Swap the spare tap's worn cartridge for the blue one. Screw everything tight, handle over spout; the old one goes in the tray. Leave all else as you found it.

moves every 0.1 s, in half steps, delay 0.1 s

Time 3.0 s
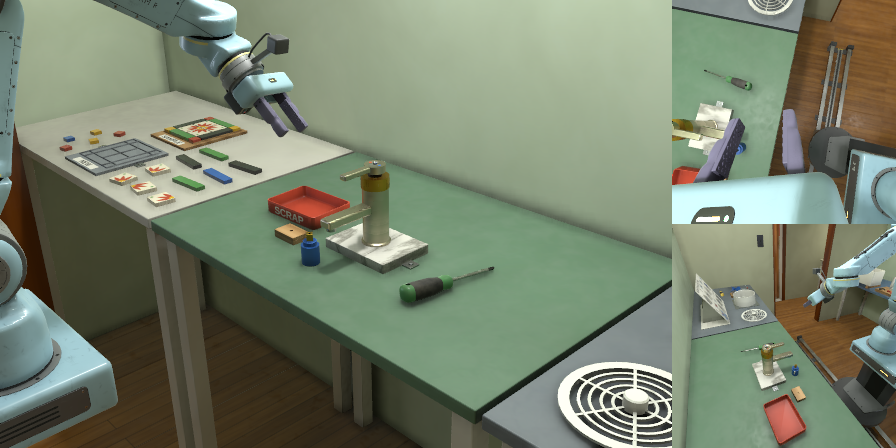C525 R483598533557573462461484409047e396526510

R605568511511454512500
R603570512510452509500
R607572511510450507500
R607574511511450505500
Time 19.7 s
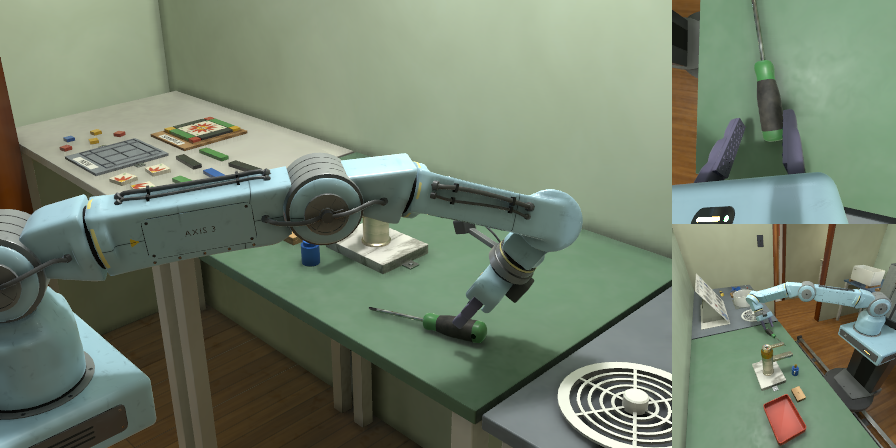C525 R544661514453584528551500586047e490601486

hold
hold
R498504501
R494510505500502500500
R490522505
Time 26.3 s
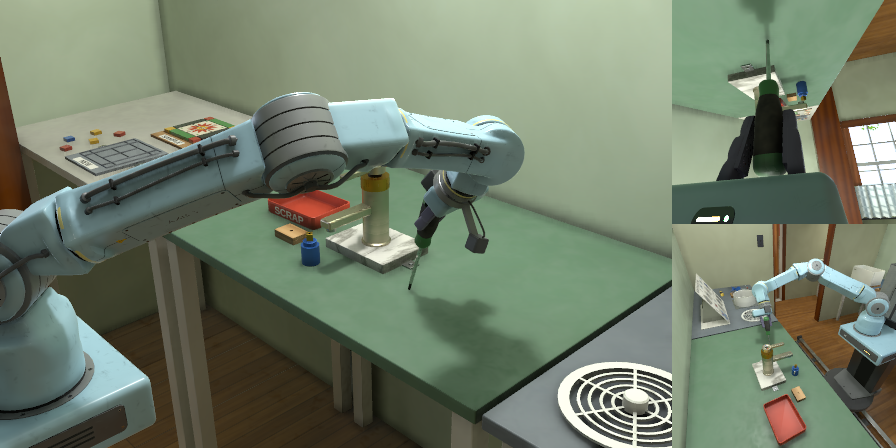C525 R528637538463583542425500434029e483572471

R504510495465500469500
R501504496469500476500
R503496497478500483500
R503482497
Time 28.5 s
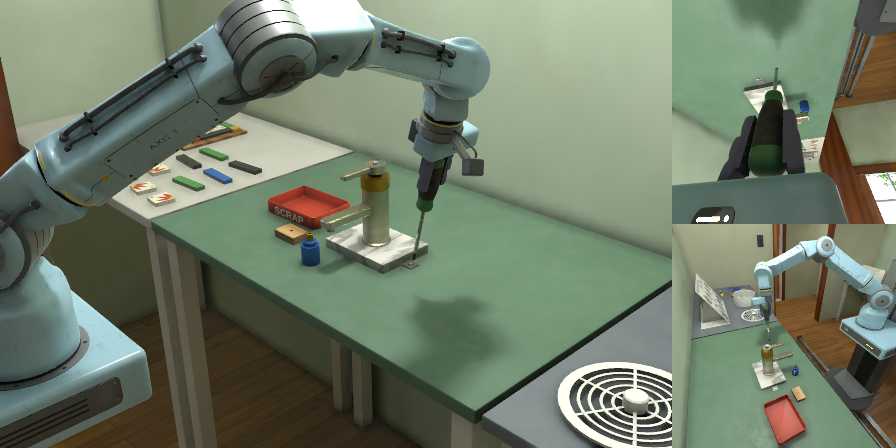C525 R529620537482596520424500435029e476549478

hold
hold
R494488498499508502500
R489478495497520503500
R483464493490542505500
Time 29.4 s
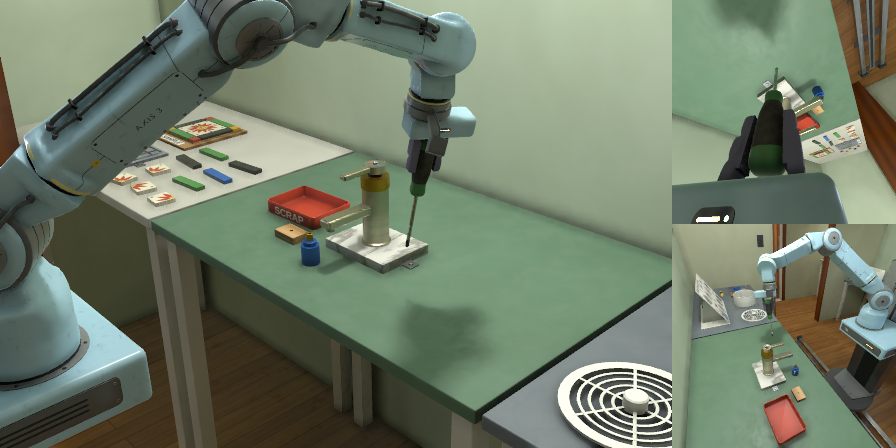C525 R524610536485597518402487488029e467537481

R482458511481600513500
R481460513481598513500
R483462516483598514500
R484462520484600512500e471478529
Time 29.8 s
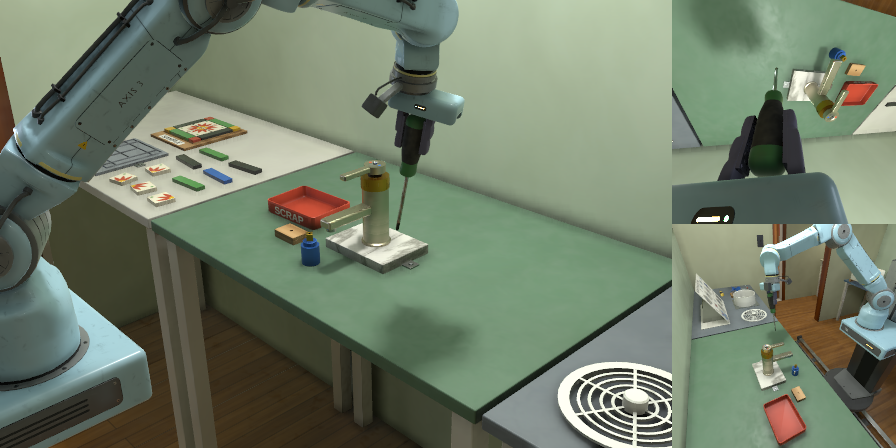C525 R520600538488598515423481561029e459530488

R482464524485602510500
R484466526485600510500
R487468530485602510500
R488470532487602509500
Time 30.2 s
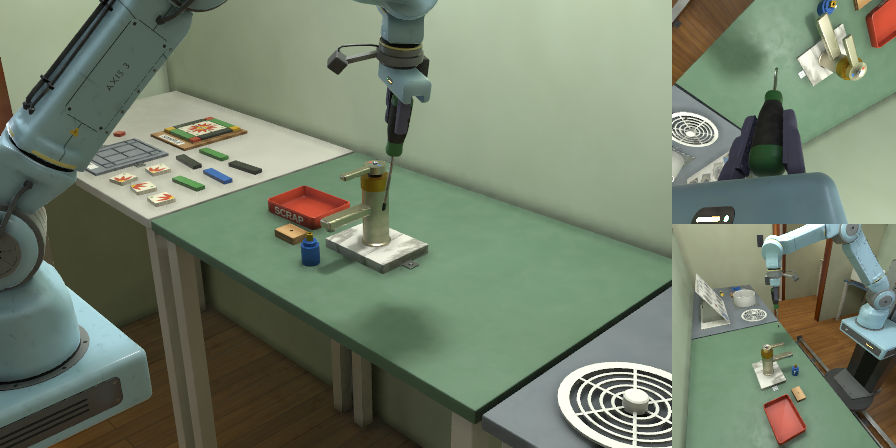C525 R516593544491599513489486598029e453526496

R488472532488602507500
R488474534488598507500
R489476536489596507500
R491478537492598506500
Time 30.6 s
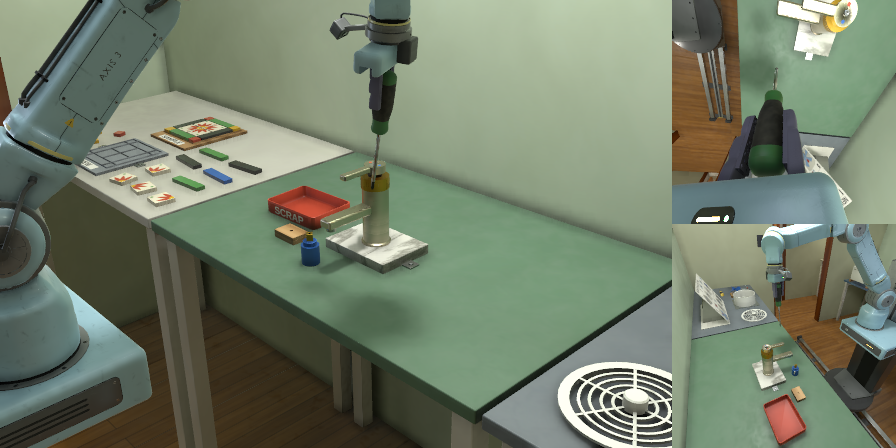C525 R514587551494599509561497579029e448526505

R493480538491600503500
R492484539491598503500
R494486542493598504500
R496486541495598503500
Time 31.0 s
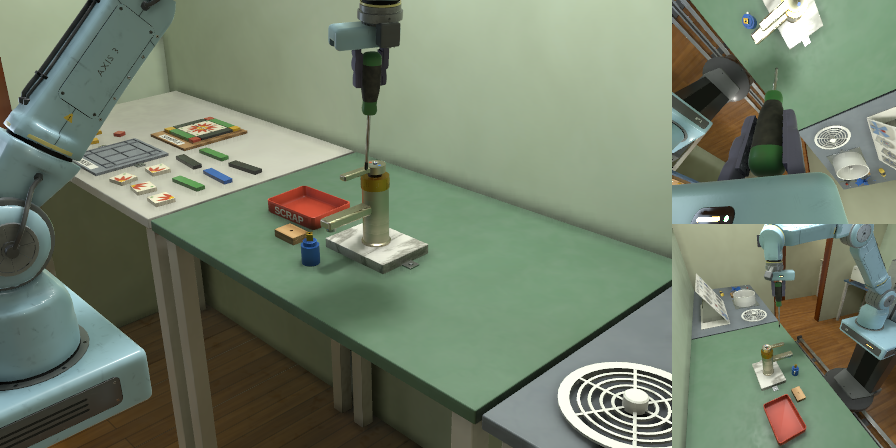C525 R512582560496600506599503516029e445529515

R496490543494602500500e495524538
R497494551494604500500e500532544
R500500556496600501500
R503510559498576499500
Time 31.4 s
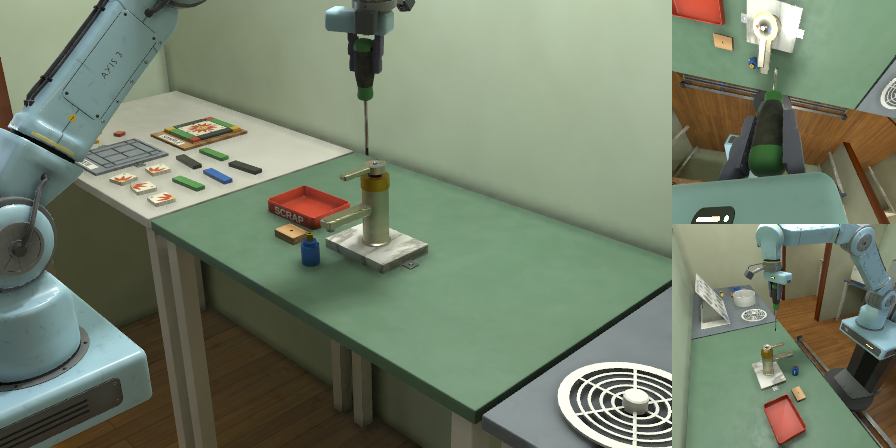C525 R512580571499600503581503442029e445536525

R505522560498552499500
R505526552498530499500
R507522533500512500500
R504510514
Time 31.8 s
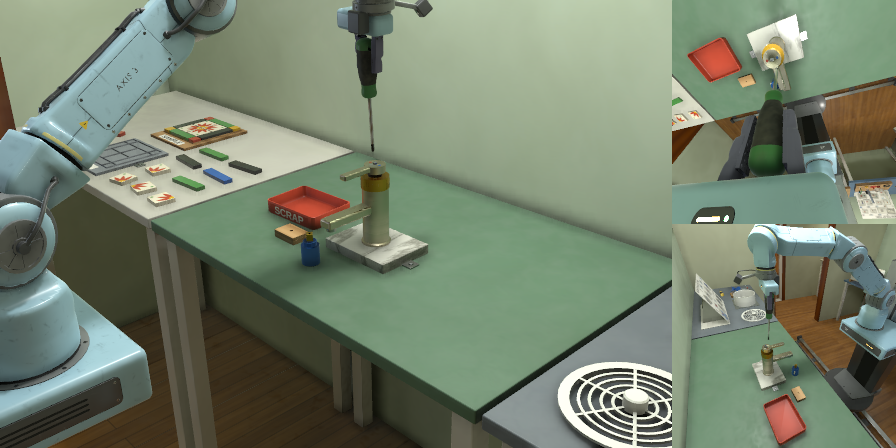C525 R513585583500600502556501417029e449548533

hold
hold
R498500499
hold
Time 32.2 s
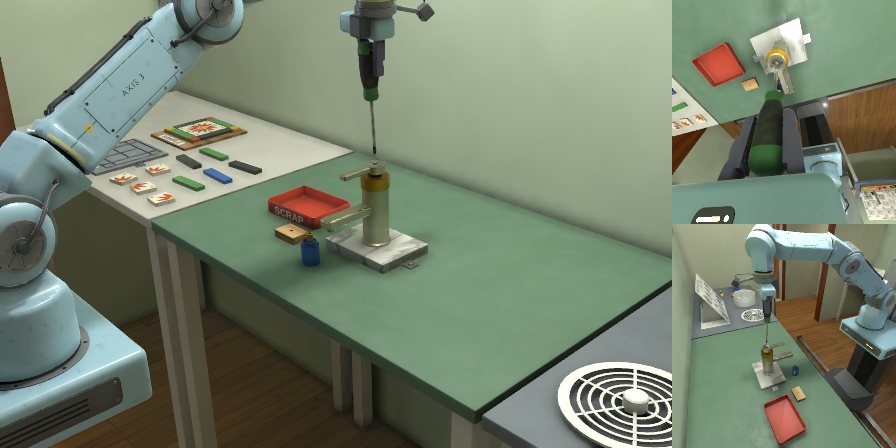C525 R513586584500600502556502417029e449549533

hold
hold
R500502500
R499508502
R499514502
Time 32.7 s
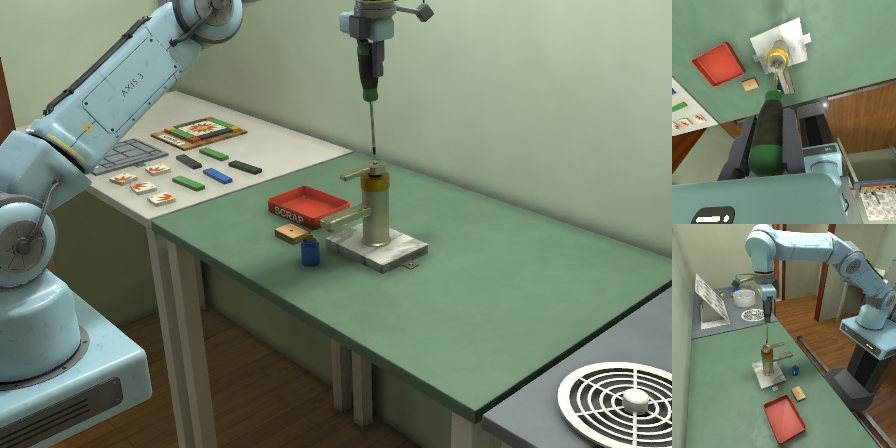C525 R513587584500600502556502417029e449549533

R498518501498500499500
R498516501
R499516502
R499514502
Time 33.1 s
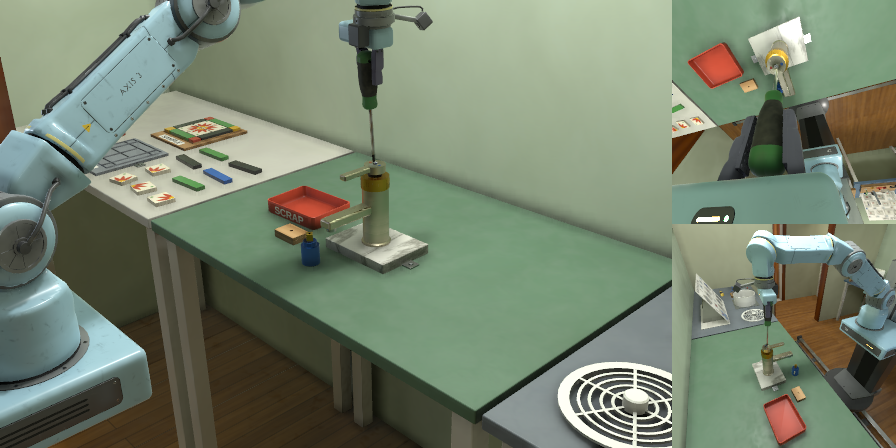C525 R513590584501600502556501417029e448548534

R502518501
R501520502
R501522502
hold
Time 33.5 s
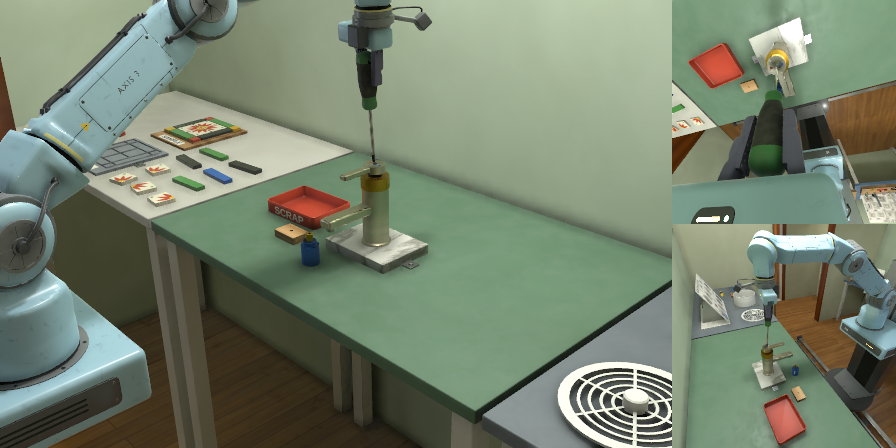C525 R513590584501600503556501417029e448547534

hold
R503516503
R503508503
R501500502
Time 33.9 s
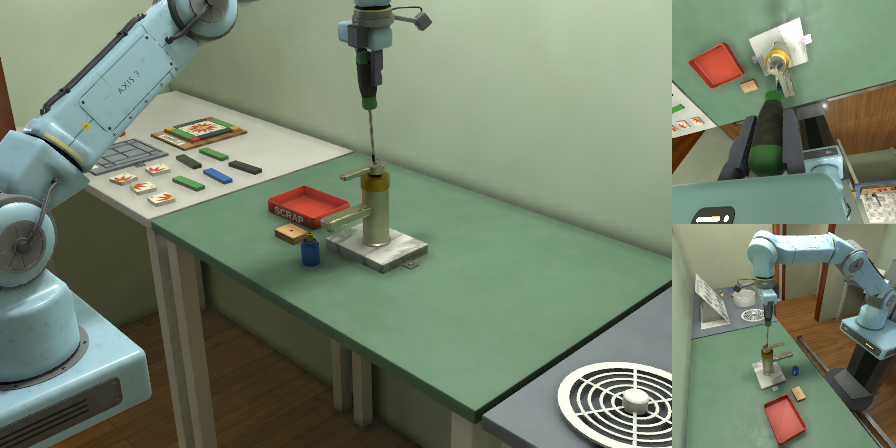C525 R513590584501600502556501417029e448548534

R502492501
R500492500
hold
hold
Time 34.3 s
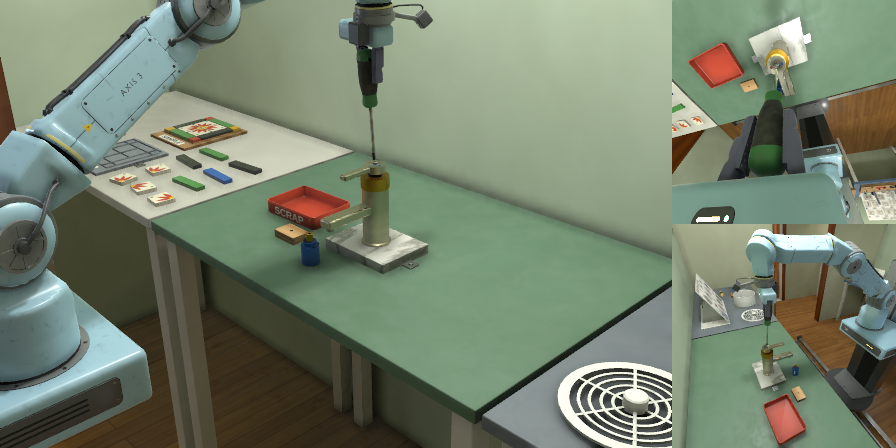C525 R513589584501600502556501417029e448549534

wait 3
R502502501
R502506501
R502510501502496501500
R501512502501482498500
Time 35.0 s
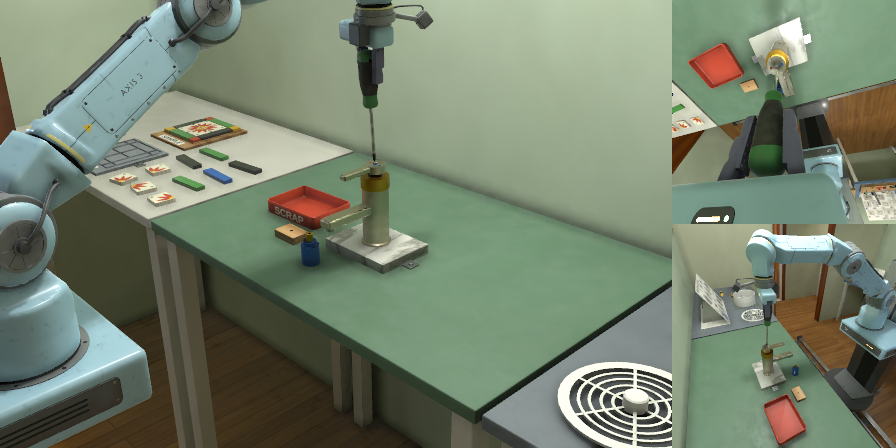C525 R513590584501600502556501417029e448549534

R503510505499462498500
R503510509497434497500
R505510512495410496500
R502508513495396496500
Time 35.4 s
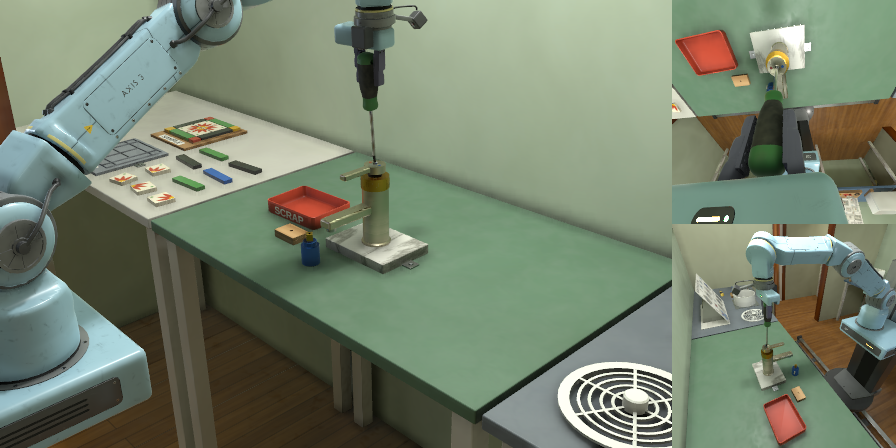C525 R514590585503600501583498445029e450550534

R502508515495396496500
R498508514495392496500
R494508513495390496500
R492508512493388496500
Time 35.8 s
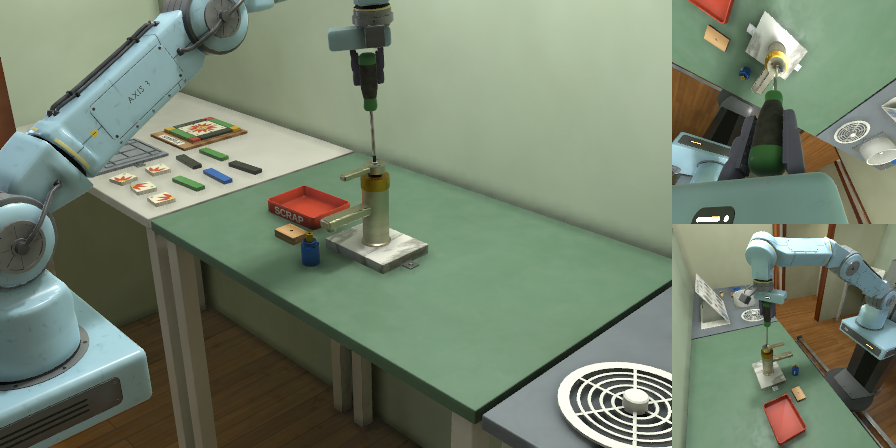C525 R514590588506600500597494522029e450551534

R490508512493386496500
R488510507493382496500
R486510504493384496500
R487510502493384496500
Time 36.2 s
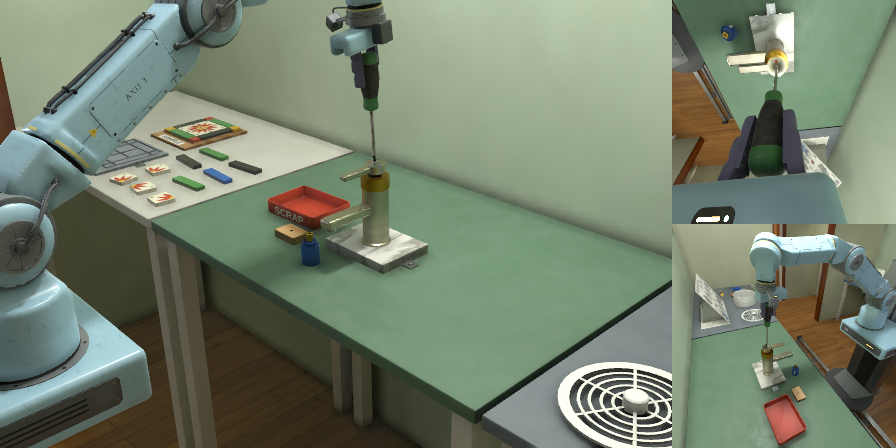C525 R511590590510599503536493593029e448545531

R488510498493386496500
R487510494493388496500
R490510493493390496500e510480467
R492510491493396496500e514486469
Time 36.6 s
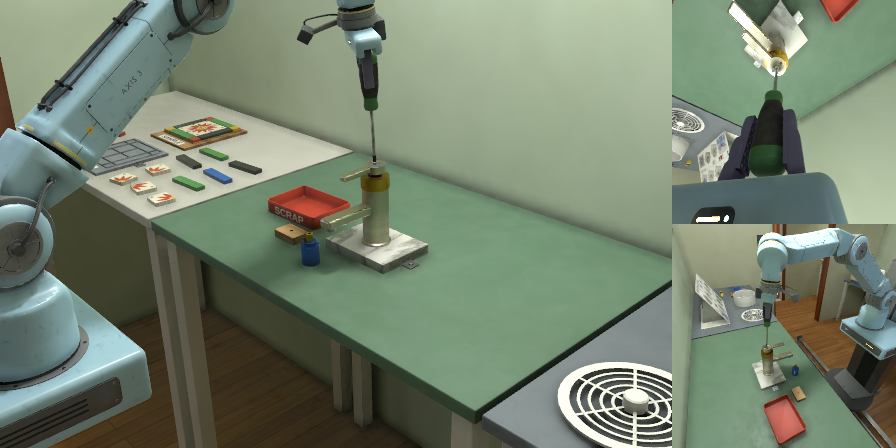C525 R508590590510599507463498593029e448540526

R495508490495398496500
R495508488495396496500
R498508487495396496500
R500508487495396494500
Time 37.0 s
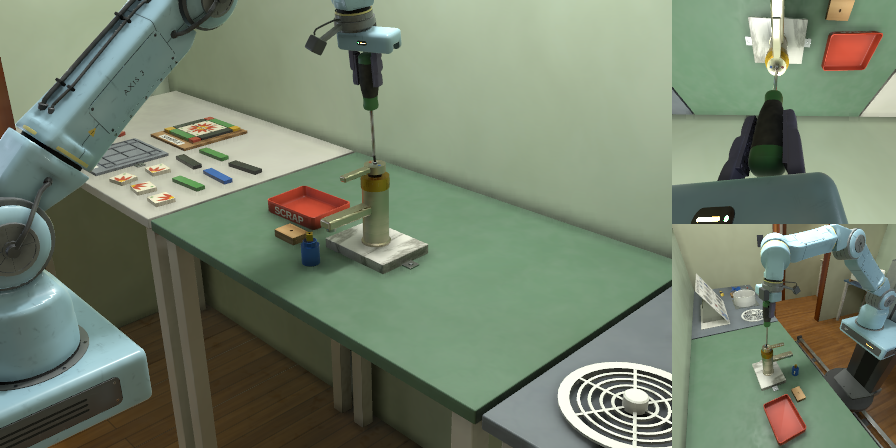C525 R507591587507599510405503530029e451538520

R503508488495402494500
R505508489495402496500
R509508490495402496500
R509508492495404496500
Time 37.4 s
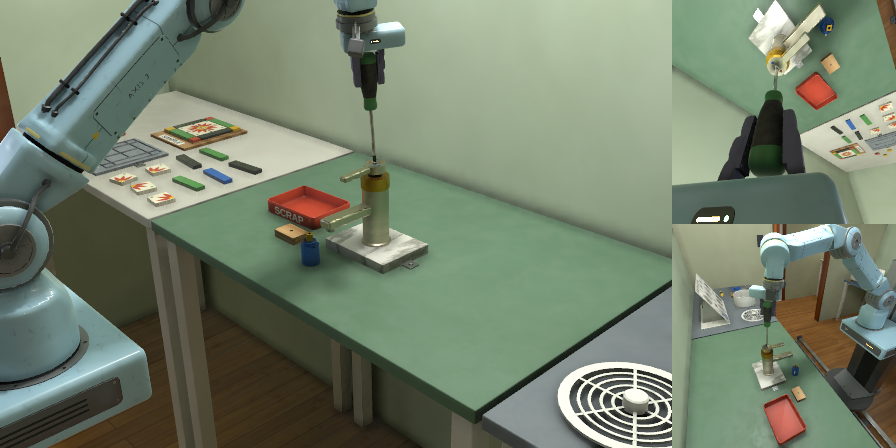C525 R507591585504599509406507466029e454539517

R511508493495406496500e524520490
R512508495497404497500e536530484
R514508496497402497500e544540484
R513506498499418498500e534536489
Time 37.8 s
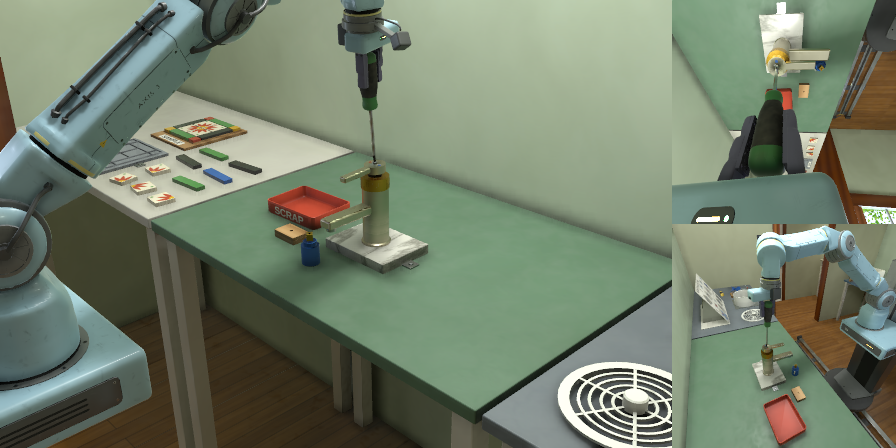C525 R510591583501600506461506408029e461544515

R511506499498440499500e520524497
R506508500500464500500e510512501
R502508501500486500500
hold
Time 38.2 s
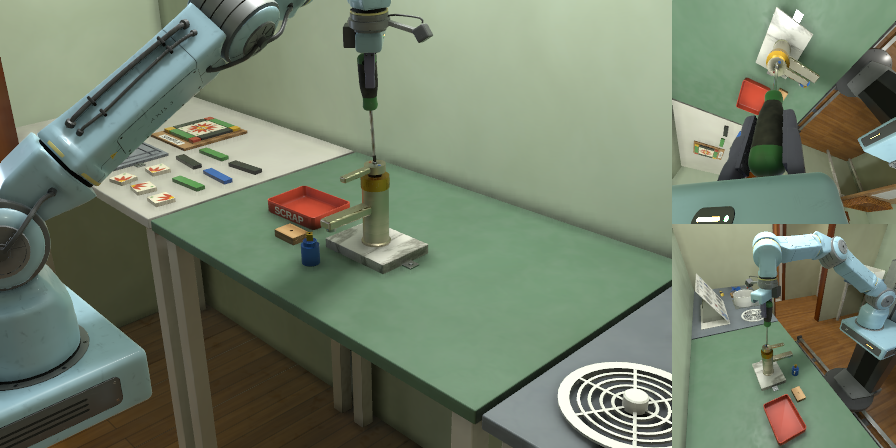C525 R511591583500600506489506401029e463547514

hold
R501506502
R501502502
R499498502500502500500
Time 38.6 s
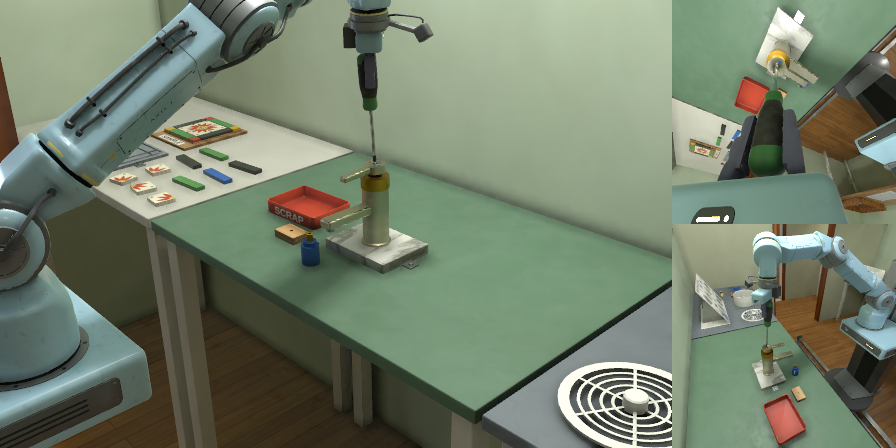C525 R511591583500600505490505401029e463547515

R498492499502512501500
R498488499503526503500
R494492500503556503500e482478503
R489498503503582503500e464464510
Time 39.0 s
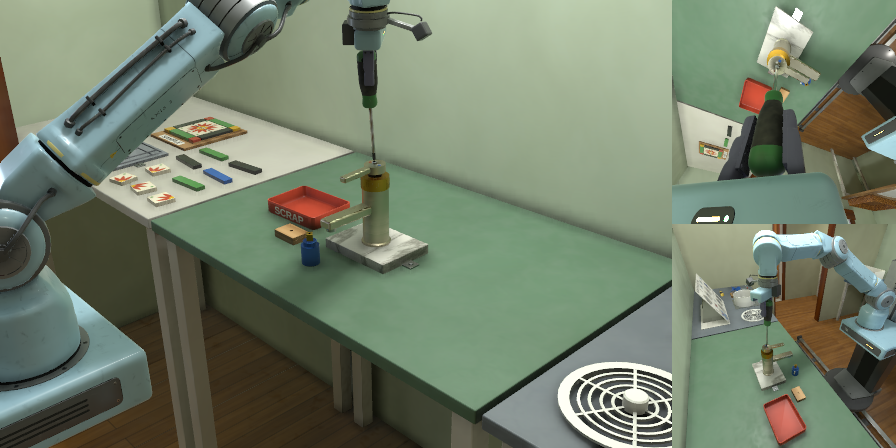C525 R510589583500600506475506403029e461545515

R486496504505594504500e459462513
R491498503505592506500e470474510
R494500505505590506500e479482506
R493500508503594505500
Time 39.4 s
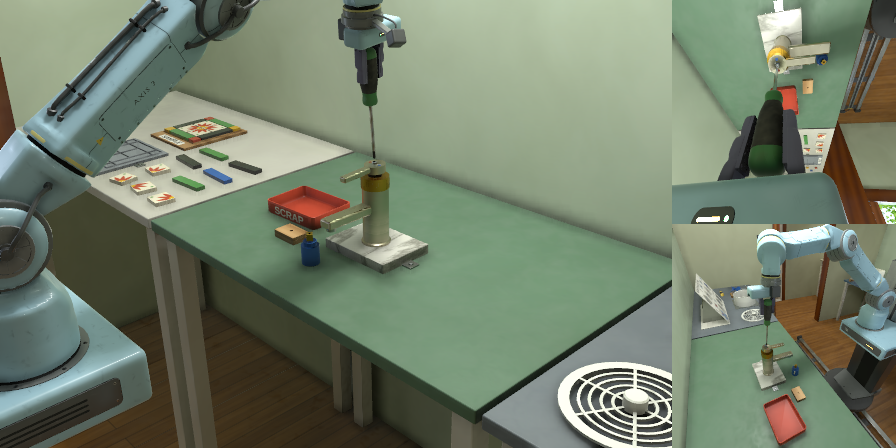C525 R508589584502600509419507442029e454539517

R491498510503594503500
R494500513505596504500
R498498512505596506500
R500498513505600506500
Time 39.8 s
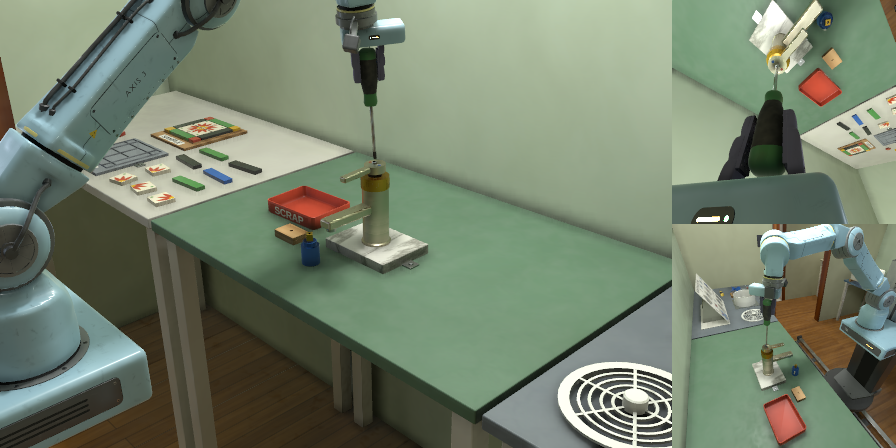C525 R507589587506599510402504521029e450537520

R500500513505600506500
R503498511505602506500
R509500511505606506500
R510500509505610506500
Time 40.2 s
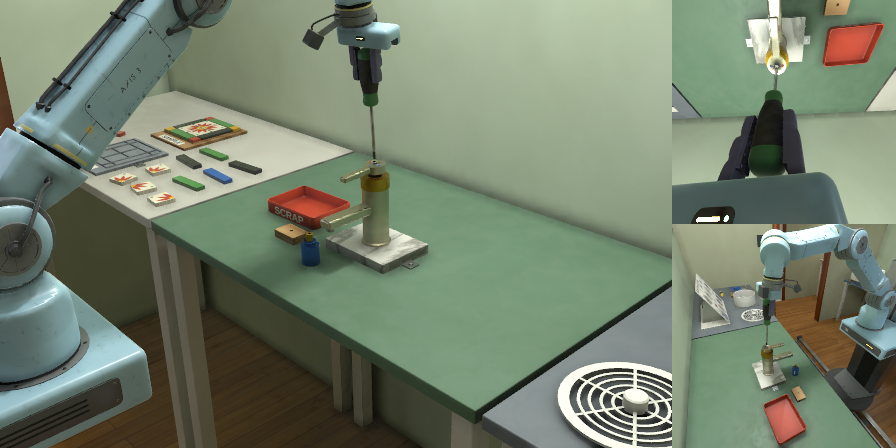C525 R508588589509599508437499578029e447539526

R510500507505610506500
R513498506505612506500
R514500502504614507500
R515500498505612506500
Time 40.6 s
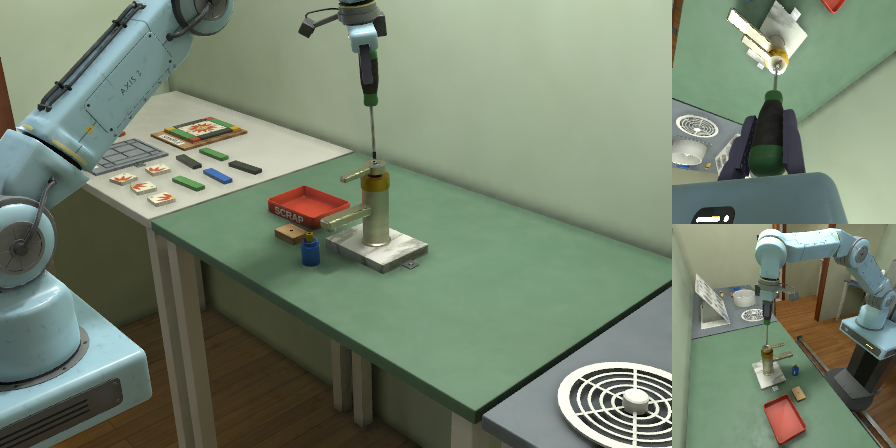C525 R510588590510599503517495598029e447546532

R514500496507614506500
R512500493507612506500
R511500491505612506500
R509500490505610506500
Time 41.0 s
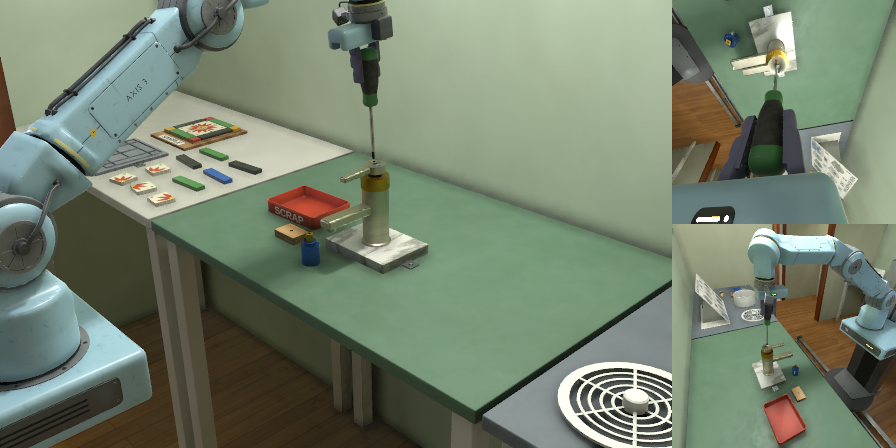C525 R513588589507600500586494551029e450552535

R506502487505608506500
R504500487505590504500
R502500492503564503500
R501500496501538502500
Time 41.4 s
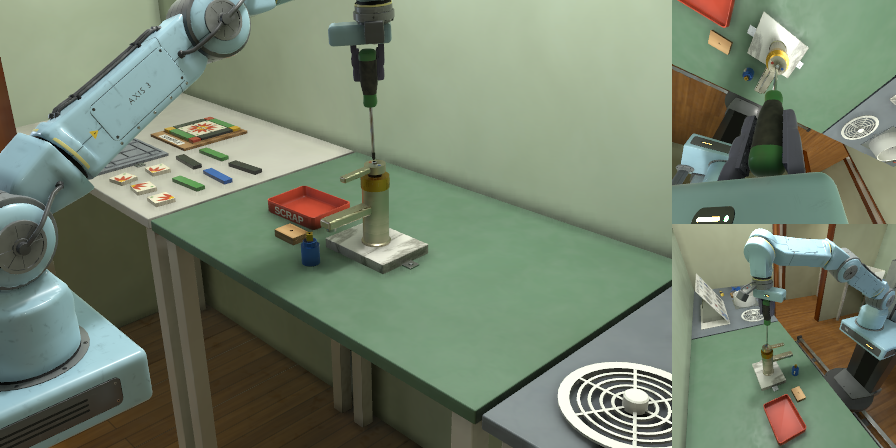C525 R514588587504600500598496480029e451554535

R501502498500514500500
R499498498
hold
hold
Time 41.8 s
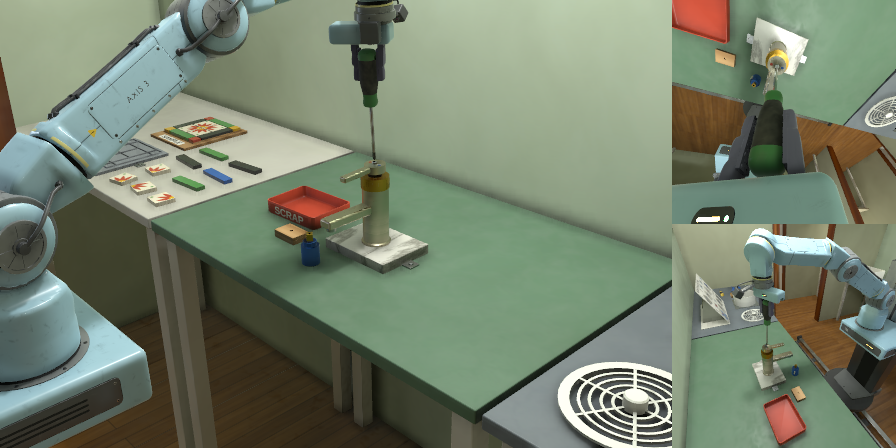C525 R514588586503600500595497470029e451553535

hold
hold
hold
R500502500
R500504500
